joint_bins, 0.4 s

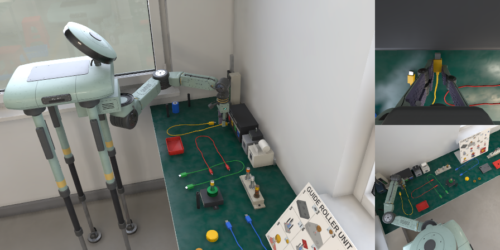R joints -55 98 91 90 -98 -89 -35, 778 95 54, 1 0 -100, 0 -100 0, 17. Torso joints 611. Base. Camera 322 -1508 1175, 12 82 -56, 98 -19 -6

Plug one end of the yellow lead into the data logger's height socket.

138 127 129 112 129 125 133 0 128 128 128 128
